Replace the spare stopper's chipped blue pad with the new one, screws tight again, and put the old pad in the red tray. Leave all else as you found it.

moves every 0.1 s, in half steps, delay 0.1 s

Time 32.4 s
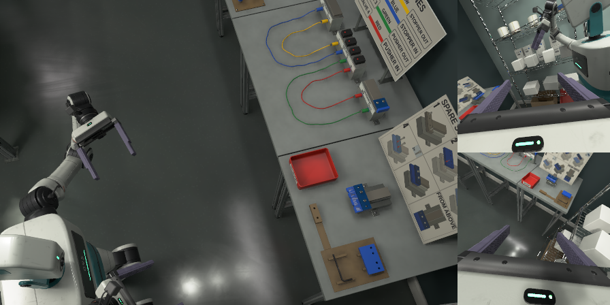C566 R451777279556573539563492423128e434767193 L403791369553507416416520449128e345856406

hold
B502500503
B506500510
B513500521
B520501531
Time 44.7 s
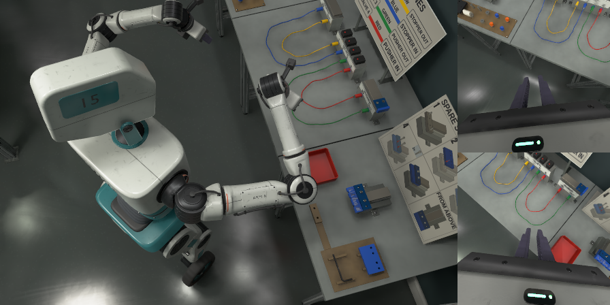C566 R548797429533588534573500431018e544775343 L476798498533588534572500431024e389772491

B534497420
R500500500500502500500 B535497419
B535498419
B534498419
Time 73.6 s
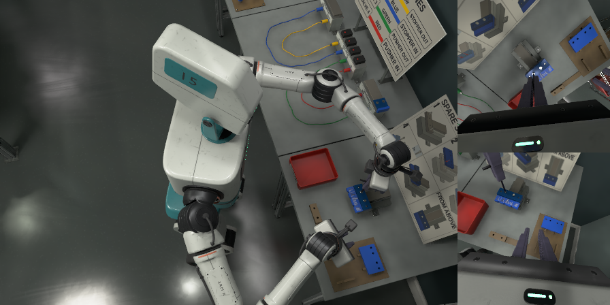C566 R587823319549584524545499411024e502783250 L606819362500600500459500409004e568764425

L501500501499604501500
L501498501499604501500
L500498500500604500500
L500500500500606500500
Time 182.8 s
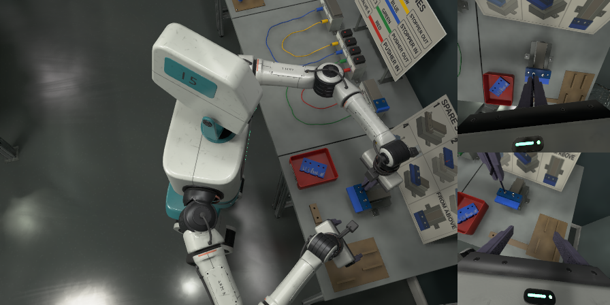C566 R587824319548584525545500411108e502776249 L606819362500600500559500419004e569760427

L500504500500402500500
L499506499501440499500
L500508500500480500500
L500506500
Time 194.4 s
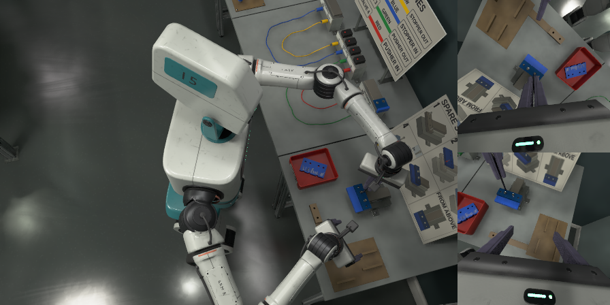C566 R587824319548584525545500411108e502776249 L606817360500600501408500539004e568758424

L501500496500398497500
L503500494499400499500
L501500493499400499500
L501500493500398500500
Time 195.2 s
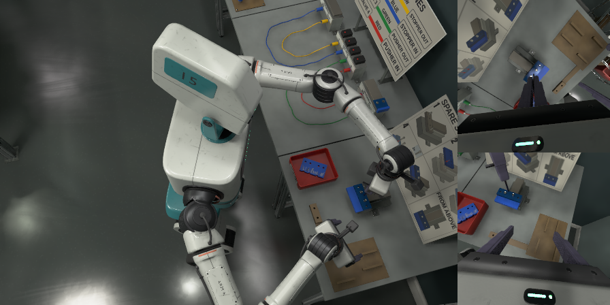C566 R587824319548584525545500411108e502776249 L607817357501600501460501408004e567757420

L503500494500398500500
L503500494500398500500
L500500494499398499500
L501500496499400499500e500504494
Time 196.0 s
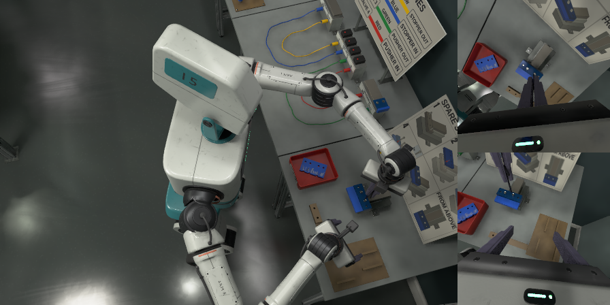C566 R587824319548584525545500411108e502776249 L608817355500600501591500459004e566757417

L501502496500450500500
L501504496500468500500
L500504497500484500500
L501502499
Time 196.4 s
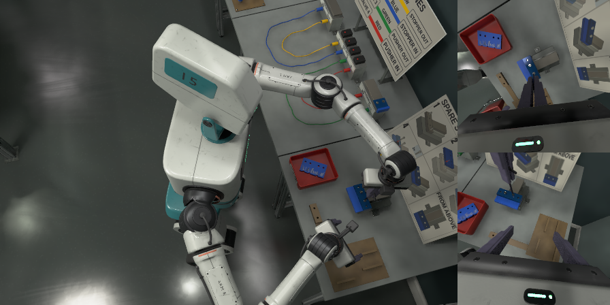C566 R587824319548584525545500411108e502776249 L608817354500600501600500498004e565757415

hold
L500500500
hold
hold
L500504500500498500500
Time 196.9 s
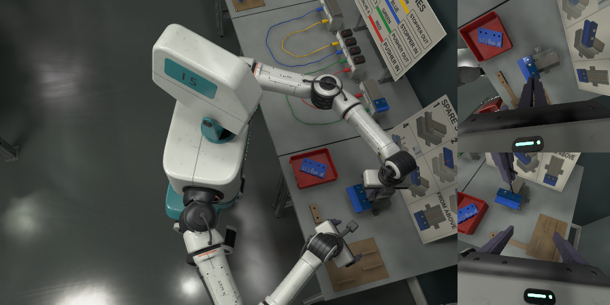C566 R587824319548584525545500411108e502776249 L608818354500600501600500500004e565758415

L500508500
L501510501
L501510501
L499506501
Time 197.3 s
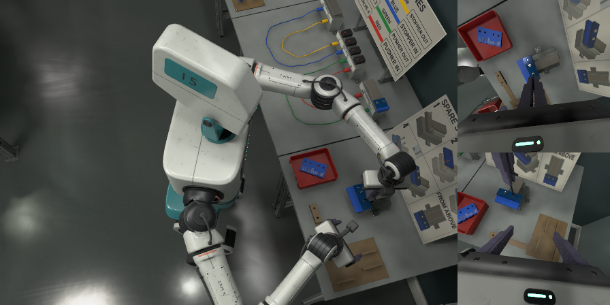C566 R587824319548584525545500411108e502776249 L608819354500600501600500501004e566758415

L500504500
hold
hold
L500500500500544500500
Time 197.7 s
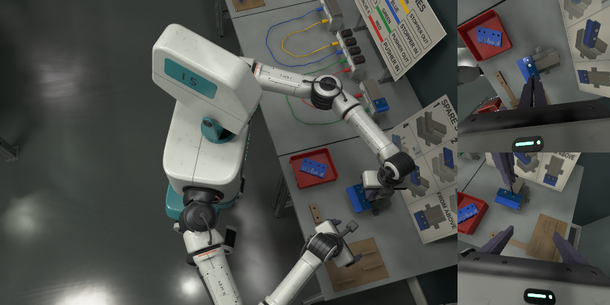C566 R587824319548584525545500411108e502776249 L608820354500600501600500501004e566759415

L500500500500588500500
L499500501500600500500
L499500501500600500500
L500500500501602501500
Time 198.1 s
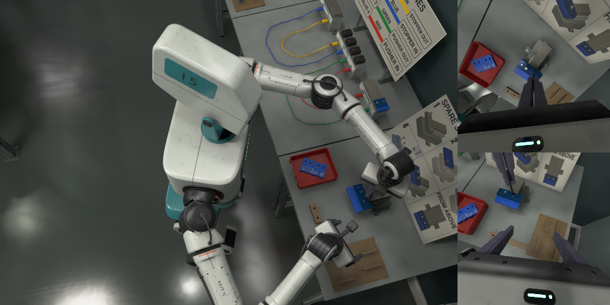C566 R587824319548584525545500411108e502776249 L608820354501600501582500442004e566759416

L500500500501602501500
L500500500501602501500
L500500500500602500500
L500500500500600500500
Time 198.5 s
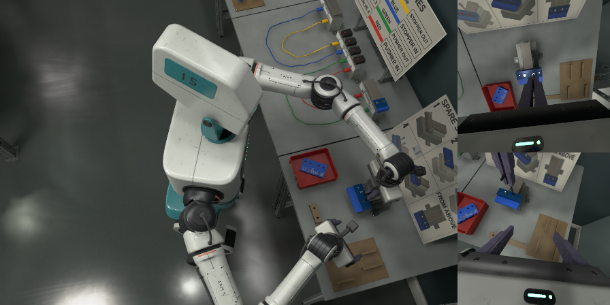C566 R587824319548584525545500411108e502776249 L608820354500600501516501401004e566759415

L500500500501600501500
L500500500501602501500
L500500500501602501500
L501500501500602503500
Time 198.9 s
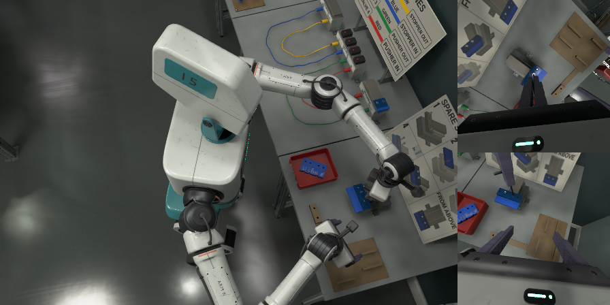C566 R587824319548584525545500411108e502776249 L608820354501600501442501419004e566759415

L501500501500602503500
L500500500500602500500
L500500500500602500500
L500500500500602500500
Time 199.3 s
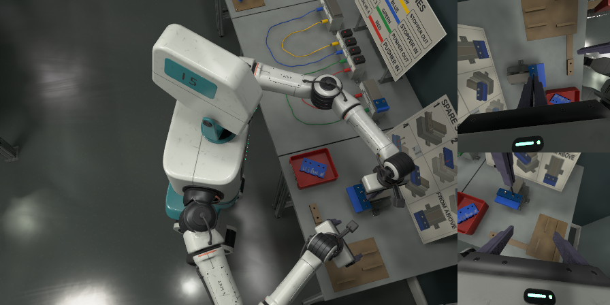C566 R587824319548584525545500411108e502776249 L608820354500600501401501484004e566759415

L500500500500602500500
L500500500501602501500
L500500500501600501500
L500500500500600500500
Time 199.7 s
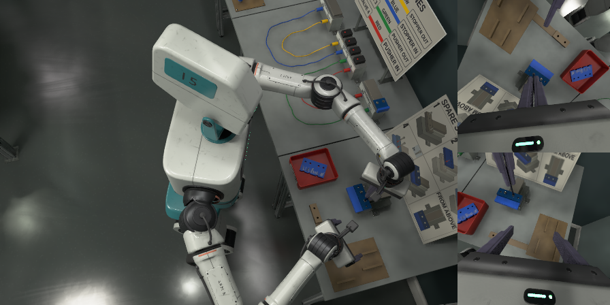C566 R587824319548584525545500411108e502776249 L608820354500600501419500559004e566759415

L499500501500602500500
L500500500501602501500
L500500500501602501500
L500500500501602501500
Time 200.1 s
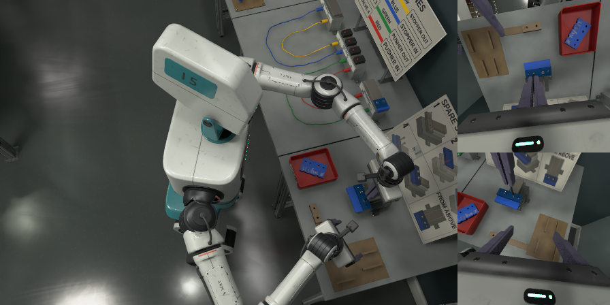C566 R587824319548584525545500411108e502776249 L608820354501600501484499599004e566759416

L500500500501602501500
L500500500501602501500
L499500501500594500500
L500494500500552500500
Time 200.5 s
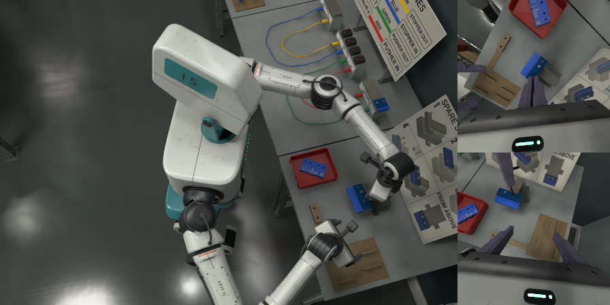C566 R587824319548584525545500411108e502776249 L608820354500600501558499581004e566759415

L500490500501502501500
L500490500500450500500
L500496500499412499500
L501500501499398499500
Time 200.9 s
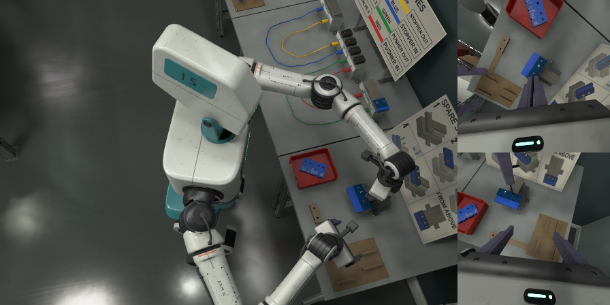C566 R587824319548584525545500411108e502776249 L608819354501600501547499588004e566758415

L500500500500398500500
L499500499500396500500
L500500500499396499500
L500500500499396499500
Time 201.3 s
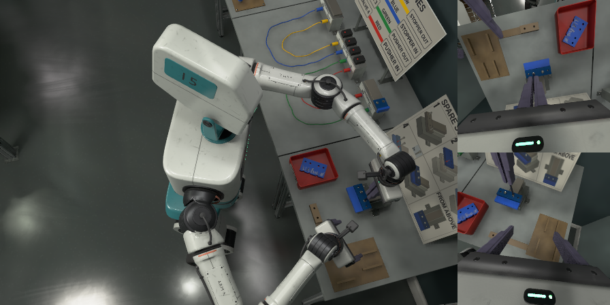C566 R587824319548584525545500411108e502776249 L608819354500600501470499595004e566758415

L501500499500396500500
L501500499500396500500
L500498500499396499500
L499498501499396499500
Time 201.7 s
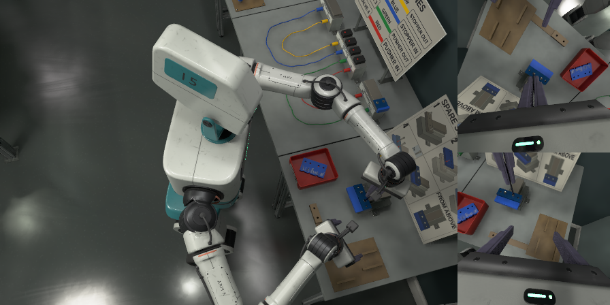C566 R587824319548584525545500411108e502776249 L608819354500600501410500544004e565758415

L500500500500394500500
L500500500500394500500
L499500499500396497500
L500500500500396497500e501506501
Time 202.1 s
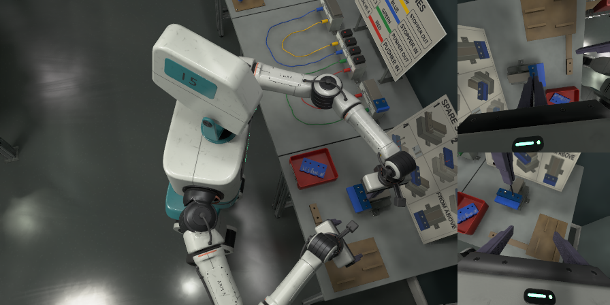C566 R587824319548584525545500411108e502776249 L608818354500600501406500465004e566758415

L501500501500396500500
L500500500500396500500
L500500500499394499500
L500500500500394497500
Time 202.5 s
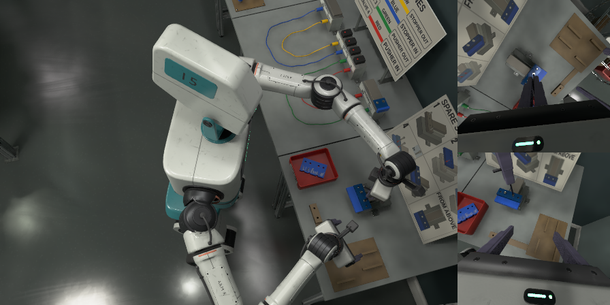C566 R587824319548584525545500411108e502776249 L608818354500600501460501408004e566758415

L500500500500396500500
L500500500500396500500
L500500500500396500500
L500500500500396500500
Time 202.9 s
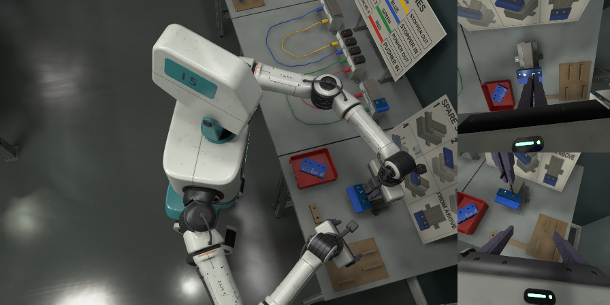C566 R587824319548584525545500411108e502776249 L608818354500600501539501408004e566758415

L497500500500394497500
L499502501500394497500
L501504501500404500500
L501508501499440501500
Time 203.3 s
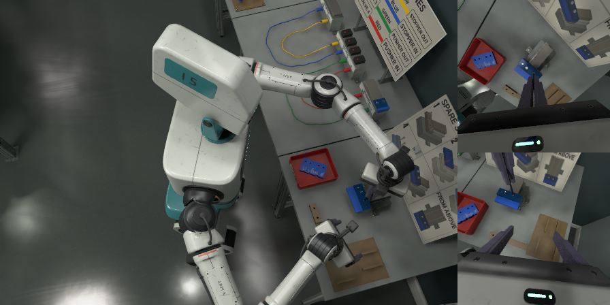C566 R587824319548584525545500411108e502776249 L608819354501600501593499464004e566758416

L499510499500480500500
hold
L500502500500500500500
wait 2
L500500500500546500500
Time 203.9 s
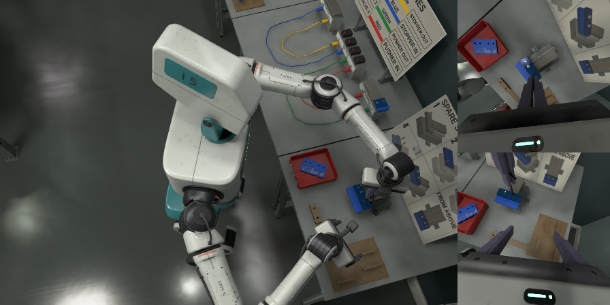C566 R587824319548584525545500411108e502776249 L608820354501600501598500481004e566759416

L500500500501590501500
L500500500501604501500
L500500500501606501500
L500500500500606500500
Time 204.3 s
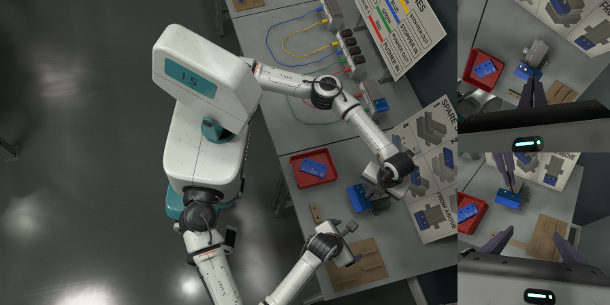C566 R587824319548584525545500411108e502776249 L608820354500600501574500433004e566759415

L500500500500604500500
L501500501500606503500
L501500501500606503500
L500500500500606500500
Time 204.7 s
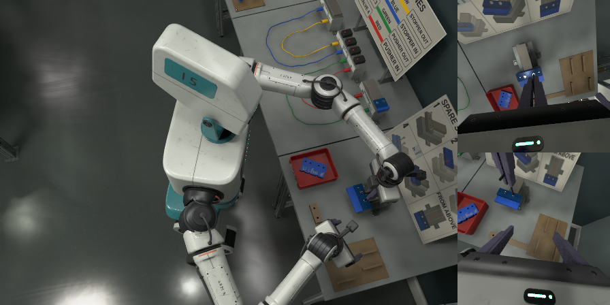C566 R587824319548584525545500411108e502776249 L608820354500600501502501400004e566759415

L500500500501606499500
L500500500500606500500
L500500500501604501500
L500500500501604501500
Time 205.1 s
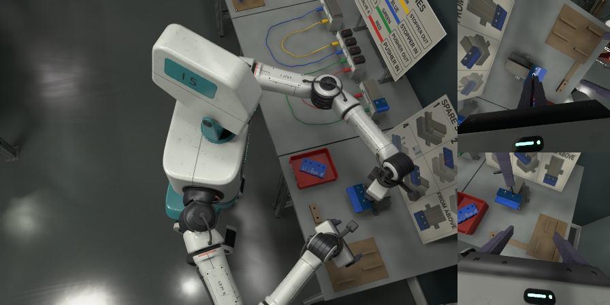C566 R587824319548584525545500411108e502776249 L608820354501600501428501430004e566759416

L500500500500606500500
L500500500500606500500
L500500500501606501500
L500500500501606501500
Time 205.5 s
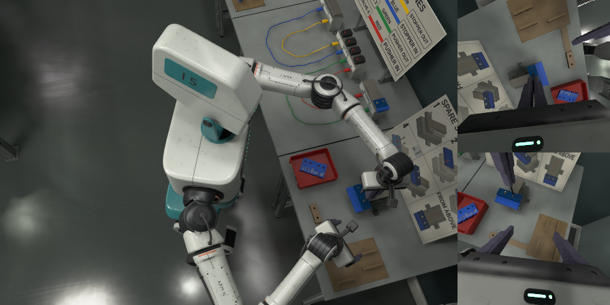C566 R587824319548584525545500411108e502776249 L608820354501600501400501504004e566759416

L500500500501606501500
L501500501500606503500
L501500501500606503500
L500500500500606500500
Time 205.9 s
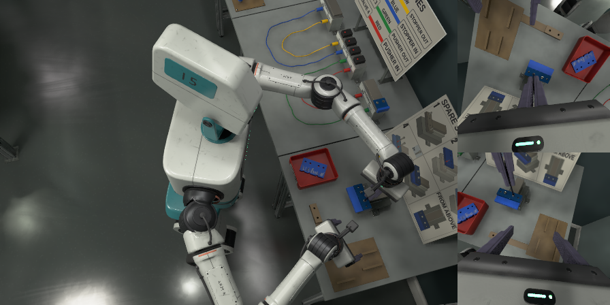C566 R587824319548584525545500411108e502776249 L608820354500600501435500576004e566759415

L500500500501606499500
L500500500501606501500
L500500500501606501500
L500500500500606500500
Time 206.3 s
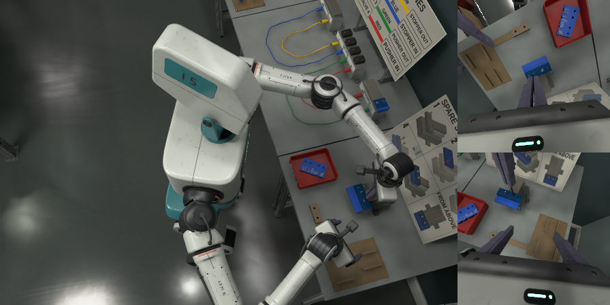C566 R587824319548584525545500411108e502776249 L608820354500600501511499599004e566759415

L500500500500596500500
L500494500500554500500
L500488500500504500500
L500488500500450500500
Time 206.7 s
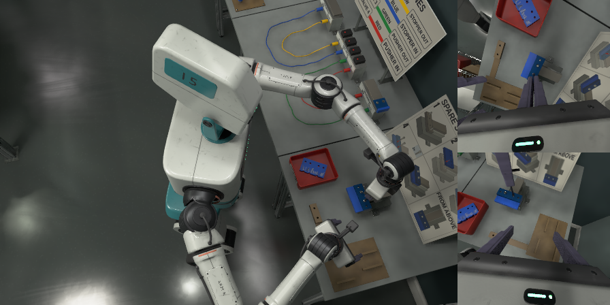C566 R587824319548584525545500411108e502776249 L608820354501600501569499573004e566759416

L500496500500412500500
L500500500500398500500
L500500500500396500500
L500500500499396499500
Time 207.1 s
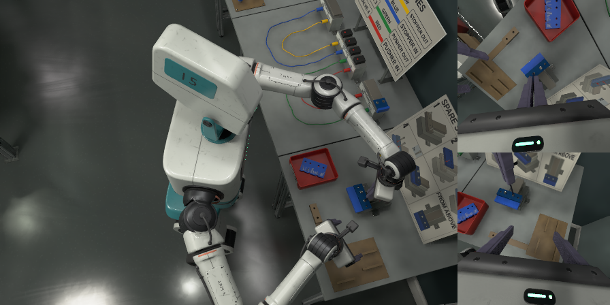C566 R587824319548584525545500411108e502776249 L608819354500600501519499598004e566758415

L500500500499396499500
L500500500500396500500
L500500500500396500500
L499500499500396497500
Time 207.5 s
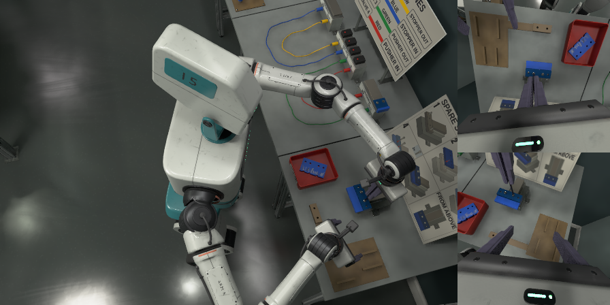C566 R587824319548584525545500411108e502776249 L608819354500600501443500582004e566758415

L500500500499396499500
L500500500499396499500
L501500499500396500500
L501500499500396500500
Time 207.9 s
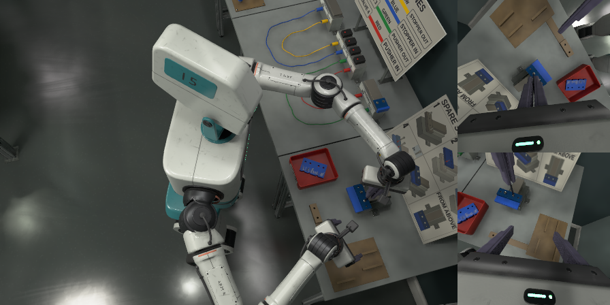C566 R587824319548584525545500411108e502776249 L608819354501600501401500515004e566758416

L499500501499394499500
L499500501500394497500
L501498501500396500500e500506497
L501500499500396500500
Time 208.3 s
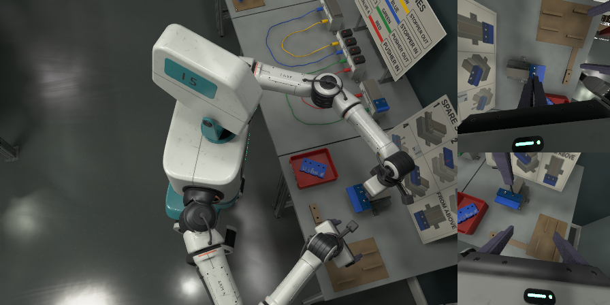C566 R587824319548584525545500411108e502776249 L608819354501600501421501439004e566757416

L500502500499396499500
L497500500500396497500
L500500500500394500500
L500500500500394500500
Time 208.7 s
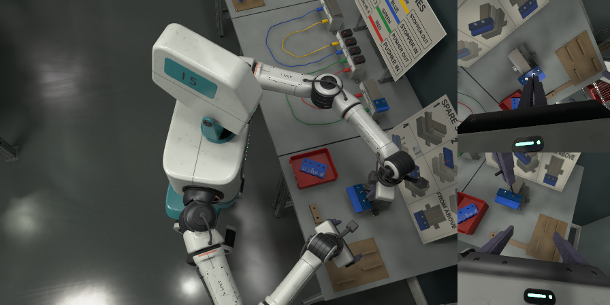C566 R587824319548584525545500411108e502776249 L608819354501600501489501401004e566758416

L500500500500396500500
L501500501500396500500
L500500500500396500500
L499502499501396499500
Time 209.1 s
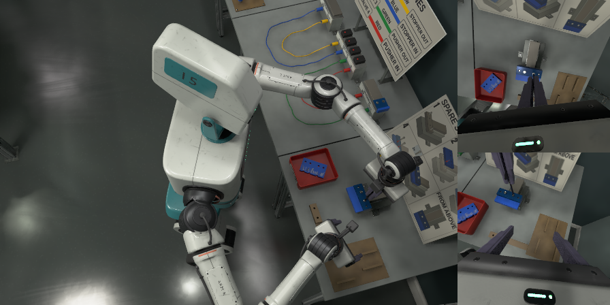C566 R587824319548584525545500411108e502776249 L608819354500600501565500424004e566758415

L497504500500402497500
L499506501499440499500
L500508503499480501500
L501506501
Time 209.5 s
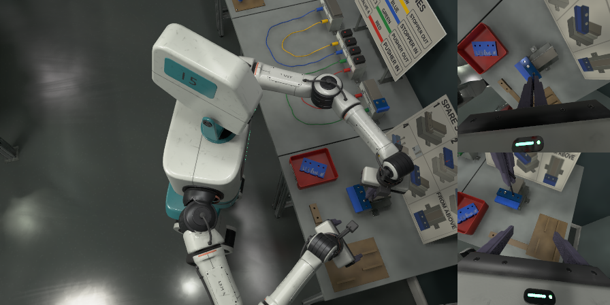C566 R587824319548584525545500411108e502776249 L608820354501600501598499480004e566759416

hold
hold
hold
L501500499501544501500
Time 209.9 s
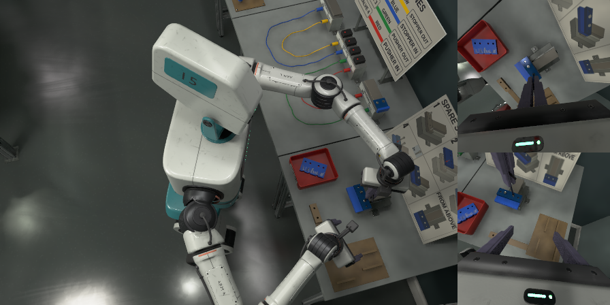C566 R587824319548584525545500411108e502776249 L608820354500600500598500481004e566759416

L500500500501590501500
L500500500501604499500
L500500500500606500500
L499500501500606500500
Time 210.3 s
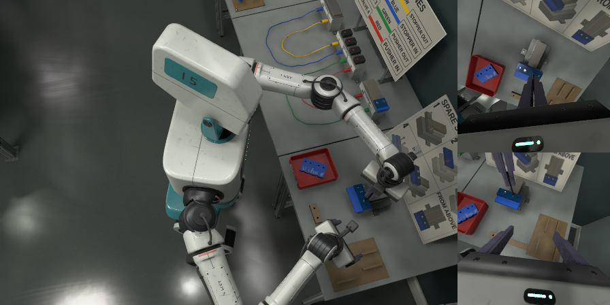C566 R587824319548584525545500411108e502776249 L608820354500600501567500426004e566759415

L500500500500606500500
L500500500501606501500
L500500500501604501500
L500500500501606501500
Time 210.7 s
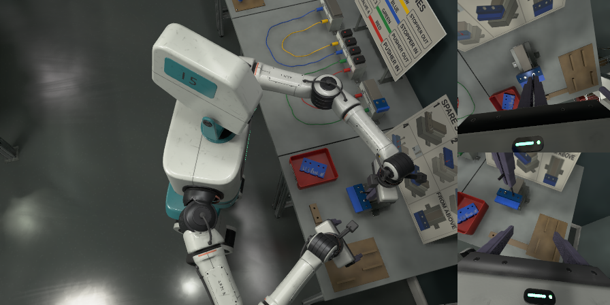C566 R587824319548584525545500411108e502776249 L608820354500600501492501400004e566759415

L500500500501606501500
L500500500500606500500
L501500501499606501500
L501500501500604503500
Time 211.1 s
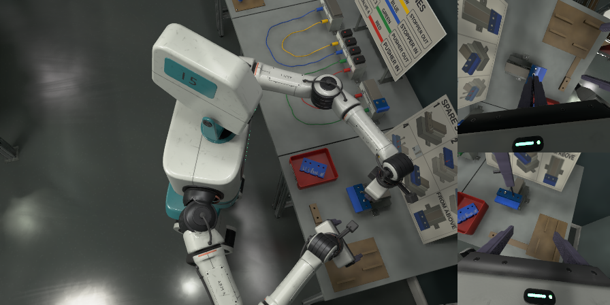C566 R587824319548584525545500411108e502776249 L608820354501600501421501438004e566759416

L500500500501604501500
L500500500501606499500
L500500500500606500500
L500500500501606501500
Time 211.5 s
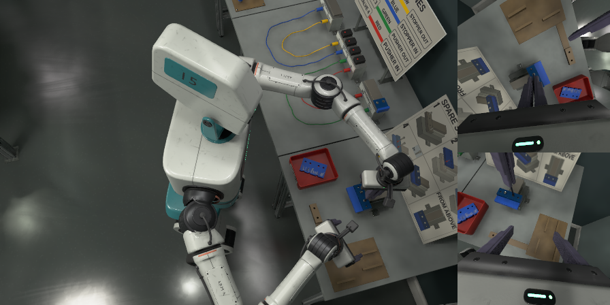C566 R587824319548584525545500411108e502776249 L608820354501600501401501515004e566759416

L500500500501606501500
L500500500501606501500
L500500500501606501500
L500500500500606500500
